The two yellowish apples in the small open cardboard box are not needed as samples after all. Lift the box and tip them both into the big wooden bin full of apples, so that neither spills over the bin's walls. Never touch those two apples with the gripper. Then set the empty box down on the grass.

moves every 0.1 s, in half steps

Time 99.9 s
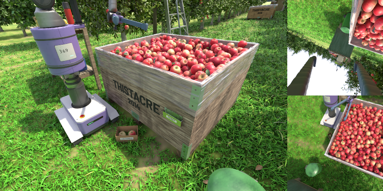C533 R482522498546507412585527546190e438407595

R500498500
R500502500
R498514499e500518500
R497530500e500534500
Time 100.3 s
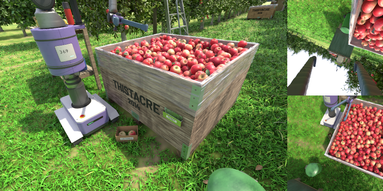C533 R482525498546507412584527546190e438408595

R499544502e502548501
R500550500e506556502
R500548500e506554502
R500542500e502544501
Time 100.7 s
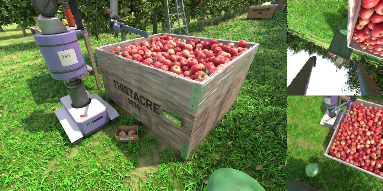C533 R482534498546507412585527546190e439419596

R499536502e498540499
R500538500e498540499
R500540500e500542500
R500534500e498536499
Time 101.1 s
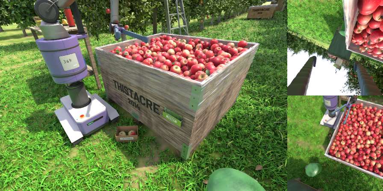C533 R482544498546507412585527546190e439428596

R500520500e493522496
hold
hold
hold
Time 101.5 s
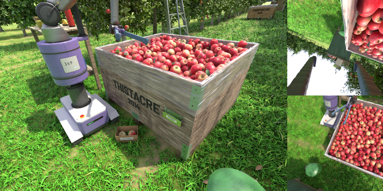C533 R482546498546507412584527546190e438431595

hold
hold
R492502493504504498500
R483506486508508497500
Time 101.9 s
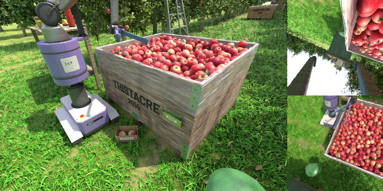C533 R481547497545508411586525545190e438430595

R471510475515514495500
R464514466519520493500
R453518457526526491500
R450522454530528489500
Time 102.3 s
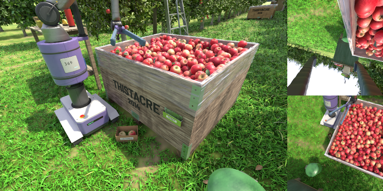C533 R472550489532520407593513535190e436423588

R446524453530530489500
R446528456530530489500
R448532460532530491500
R449536461532530491500
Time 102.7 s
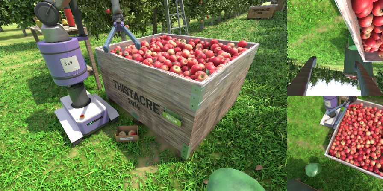C533 R461557480514539409599499515190e433410574

R455544466532530491500
R460548470532530491500
R462554477533528492500
R466558481533528492500
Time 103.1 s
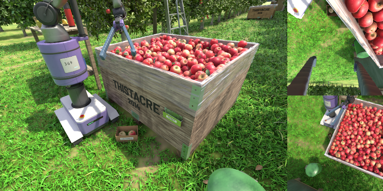C533 R452569474499558419599491493190e431402557

R472564486533526492500
R475570489536526492500
R477574493536524492500
R481576497535524490500
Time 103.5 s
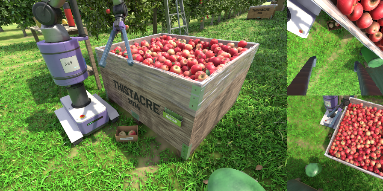C533 R447585472489577437595490471190e431399539

R486580501536524489500
R490582502536524489500
R490586502537522487500
R492588503537520487500
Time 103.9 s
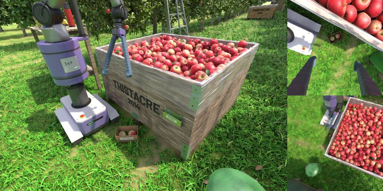C533 R445604472487591461588492452190e433402520

R490586505537520487500
R492586506537522485500
R493584505536522483500
R493582508537520482500
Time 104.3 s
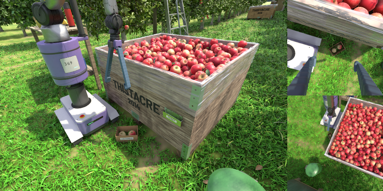C533 R444623473493599488578498438190e435410496

R498582506534520479500
R500580500532522478500
R502582501530522478500
R504582498528522477500
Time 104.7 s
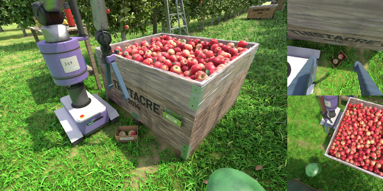C533 R444642473507599511567503426190e435426467

R504586495524524476500
R502588494521526476500
R501590496517526478500
R500590494513526479500
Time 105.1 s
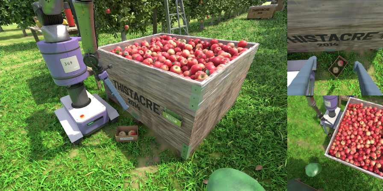C533 R444659472524595522555506417190e430452440

R498590496509526481500
R498592496507526482500
R498594496506526484500
R497596497502528486500
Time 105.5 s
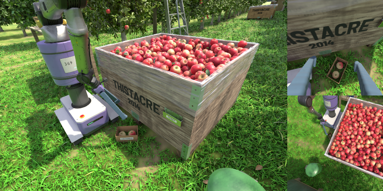C533 R444682471541588522536506407190e423482424

R497596497501530487500
R497598497498530490500
R497602497495530490500
R500596500495528490500
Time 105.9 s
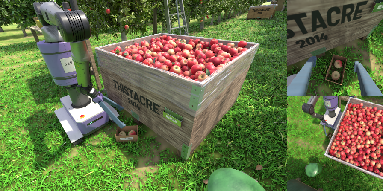C533 R444704470551585511516503401190e420513420

R501588498494526492500
R503570500494520495500
R503548503495514496500
R503524503497508497500
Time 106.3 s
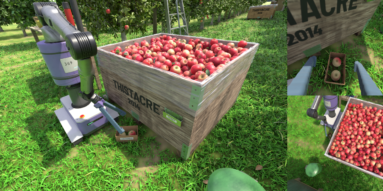C533 R444717470556583503504501400190e421536426

R502508501
hold
hold
hold
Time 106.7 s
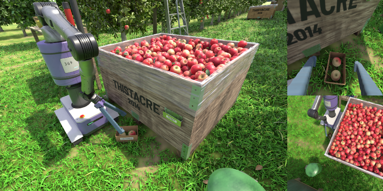C533 R444719470556583502503500400190e422538427

hold
R500496500
R500494500
hold
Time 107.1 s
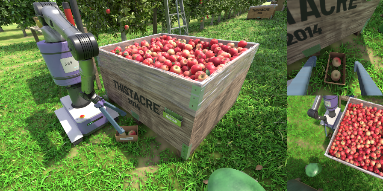C533 R444718470556583502503500400190e422537427

hold
R500500500
R503512497500502500500
R505530491
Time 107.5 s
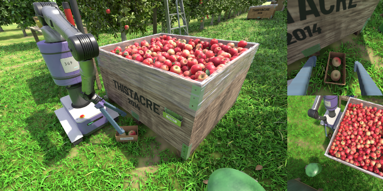C533 R445720470556583501502500400190e422538428

R509556489
R515578489500500500485
R515592495
R514590496497500500482
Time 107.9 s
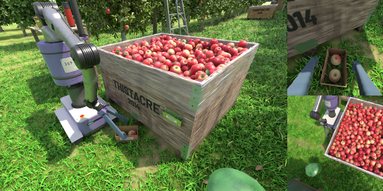C533 R448738468556583502502501400170e420550431

R511576499
R510560501499502502495
R507540501
R506522500
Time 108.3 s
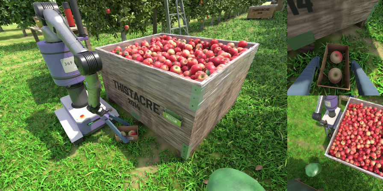C533 R450750467556583501502501400160e419562436

R500508500
hold
hold
R501498498500500500466
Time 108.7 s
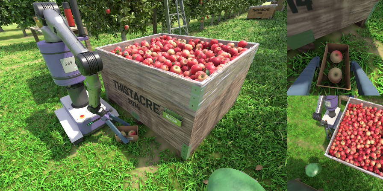C533 R450751468556583501502500400160e419563437

hold
hold
R500496500
hold
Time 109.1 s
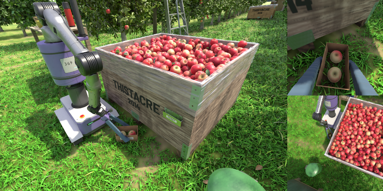C533 R450751467556583501502500400128e419563437

hold
R498484499
R497470497
R498446496
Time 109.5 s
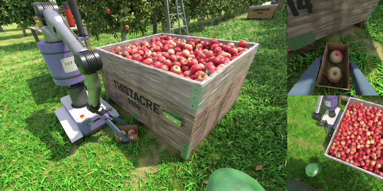C533 R449748467556583501502500400128e419561436

R497426495
R498404490500502500500
R498396490
R502402491
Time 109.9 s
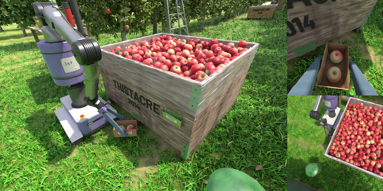C533 R449728465555583500500500400128e423545431

R502418491
R502440494501500498500
R501460496
R501480498
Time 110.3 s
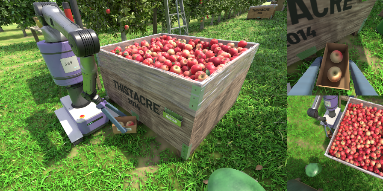C533 R449717464555583500500500400128e424533428

hold
hold
hold
R504480495
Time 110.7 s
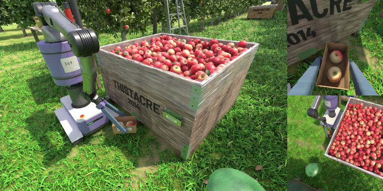C533 R450717464556583501500500400128e424533427

R510460488500502500500
R518432479
R526408473500504500500
R532386467500504500500
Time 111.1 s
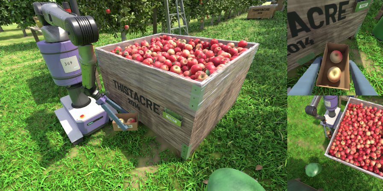C533 R454702459556583499498500400128e426519426

R536374462500504500500
R537370461500506500500
R537370463500506500500
R537370463500506497500
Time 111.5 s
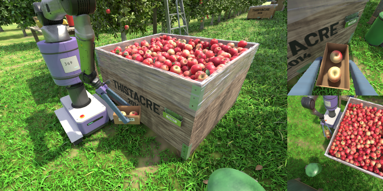C533 R462674451555584496493500400128e430488429

R534374464500506497500
R533376465501506498500
R535374466500506500500
R533374468498506499500
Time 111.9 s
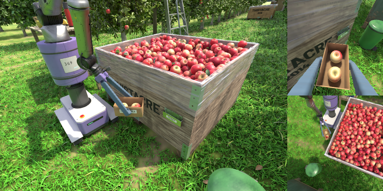C533 R468652444555583494489500401128e427457435

R533374468498508499500
R530374465501510498500
R529374467501510498500
R529372467501510498500
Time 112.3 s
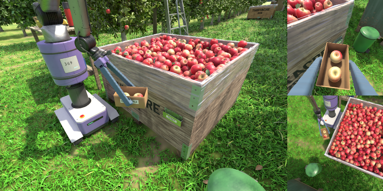C533 R475625437554583491482501402128e420429445

R528372468500510500500
R526372470500512500500
R525370471500516500500
R527368475502518501500
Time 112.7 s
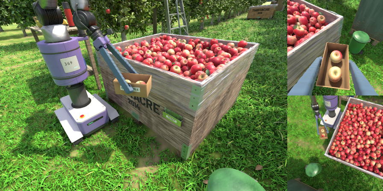C533 R482595429552584486471502404128e409404461

R528368480503520503500
R527378487503520503500
R525404498502518501500
R526426507502516501500
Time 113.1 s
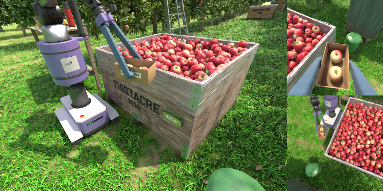C533 R487573428547586481458503409128e398387478

R526432510502516501500
R525436514502516501500
R531446522500516500500
R533458529499516502500
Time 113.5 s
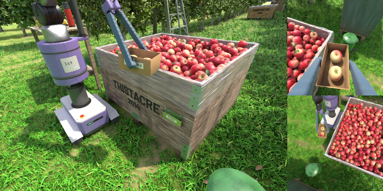C533 R494561432543587475447502415128e396381489

R533458532500514503500
R535458536502514501500
R540462548503516500500
R547468562502520501500
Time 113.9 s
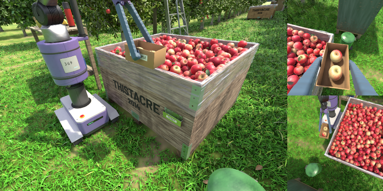C533 R501555439538588472438502421128e398379499

R552468569502522501500
R555474583502524501500
R559478597502526501500
R559486612502528501500
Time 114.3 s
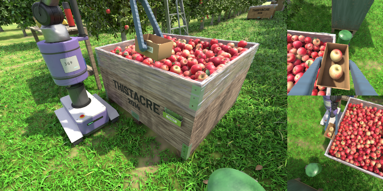C533 R515550460528589465422500437128e406381513

R555492619504530501500
R547498623507528501500
R540502628509526502500
R533502630510524504500
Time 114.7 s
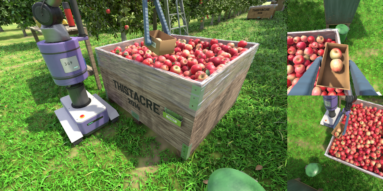C533 R524550487517591463410499456128e418388527

R531502633511524502500
R526500631511522499500
R522498633511522499500
R519496633513522501500
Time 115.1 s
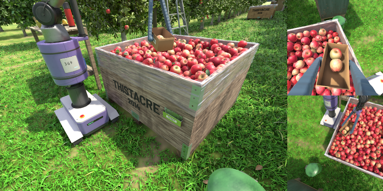C533 R530551516509594467404499473128e427395540

R519496633513522501500
R518494632513520501500
R518494632514520499500
R515498619513518498500
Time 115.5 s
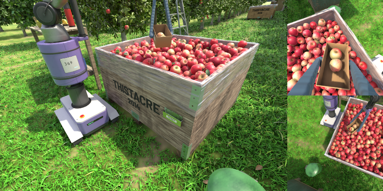C533 R534551544503597474401500489128e433403551

R513498604511516499500
R508498579508512499500
R506500551506508500500
R503498524504504498500
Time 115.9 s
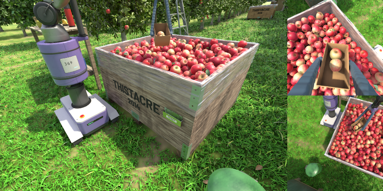C533 R535551560500598478400500498128e437409558

hold
R500494497
hold
hold
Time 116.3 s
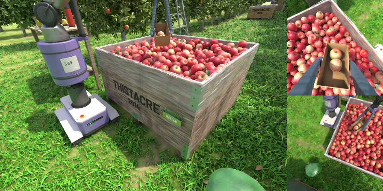C533 R536551560501598479400500498128e437409558

R498494499506500500500
R499496502513500501500
R497496500523500501500
R497498503533500502500
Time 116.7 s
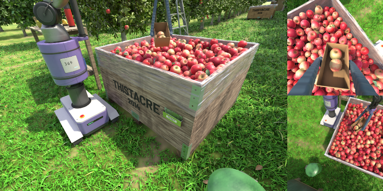C533 R535552560500600491400500497128e436407553

R499500502537500500500
R499502502538500502500
R499502504538500502500
R499504502540500503500
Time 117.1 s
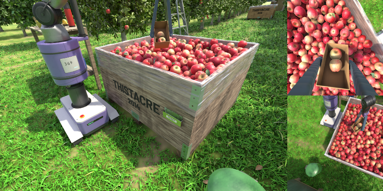C533 R535553560500598520400500497128e437405538

R499504502538500502500
R500504503540500500500
R497504503538500502500
R499506502540500503500
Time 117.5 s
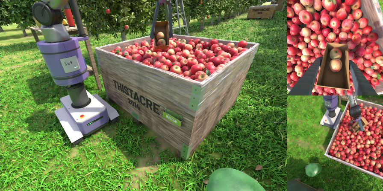C533 R536555561499588547400500497128e441410523

R497504503540500503500
R497502503540502500500
R497502503538502502500
R497500503538500502500
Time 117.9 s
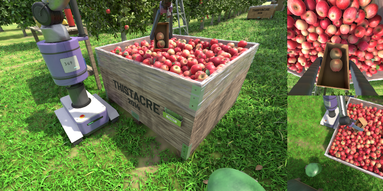C533 R535556561499573568400500498128e447421508

R500500503538500502500
R497496503537500500500
R499496502534500500500
R499494502531500501500
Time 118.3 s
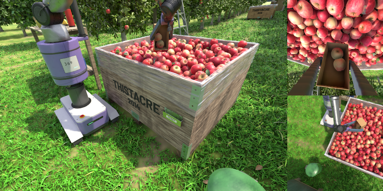C533 R535556561498553585400500497128e454436497

R499494502530500502500
R497494503528502501500
R499496504528502501500
R497494503528500501500
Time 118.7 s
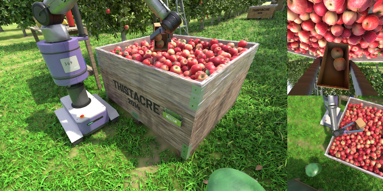C533 R535556562498531595400500497128e458451490

R500496500528500501500
R500494500528502501500
R499494502526502501500
R499496502518500500500
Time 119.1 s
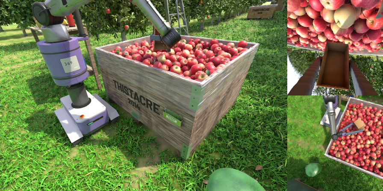C533 R536555561497513599400500497128e462467485

hold
R496496502503500500500
hold
R499498502
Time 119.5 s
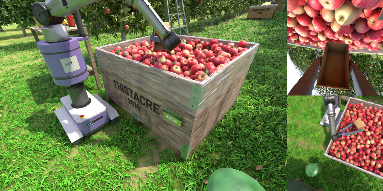C533 R535555561497511599400500497128e463471485

hold
R492490493494500498500
R486480483485498495500
R475468465475498492500
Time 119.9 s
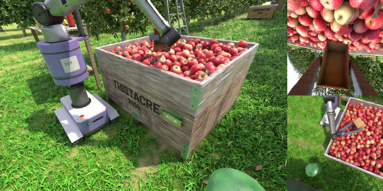C533 R534553559498517599400502497128e461465484

R468466454466496487500
R459462443462494486500
R456466441459494486500
R453466432459494486500
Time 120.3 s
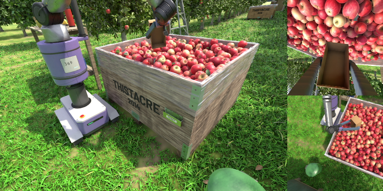C533 R526547548499539592401510495128e450437484

R450468427459492486500
R449474424458492485500
R445478420458492485500
R442480418455492485500
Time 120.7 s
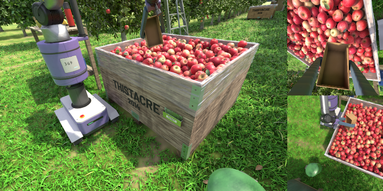C533 R515542532503563577403520487128e433411487

R440486411455492485500
R438488407453492483500
R436496400451490484500
R433502394449490482500
